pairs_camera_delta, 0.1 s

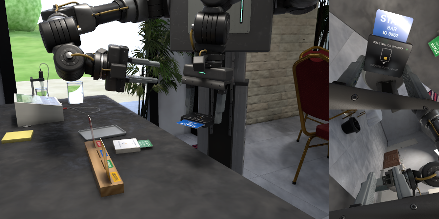R -29 -98 755, 96 7 26, 15 -94 -30, 32. L 96 14 715, -6 97 25, -81 -19 55, 69. Camera 1085, -1 -97 -24

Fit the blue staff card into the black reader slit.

R: position x=+0 y=+0 z=+0 rotation rx=+0.0 ry=+0.0 rz=+0.1 | L: position x=-24 y=+32 z=-28 rotation rx=+0.1 ry=-12.2 rz=-4.8 grip=-10
